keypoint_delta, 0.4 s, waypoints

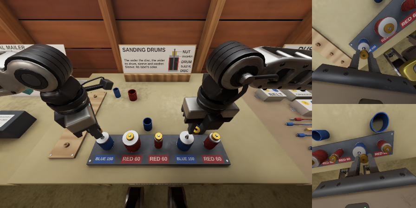R 125 290 162, 1 100 0, 100 -1 4, 24. L -185 295 161, 0 100 0, 56 0 -83, 24. Base. Head 0 47. Camera 1265, 0 73 68, 100 0 0

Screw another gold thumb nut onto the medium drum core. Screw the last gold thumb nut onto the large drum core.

R484506499503499496494499503 L500501500497500504503500497 B500500500
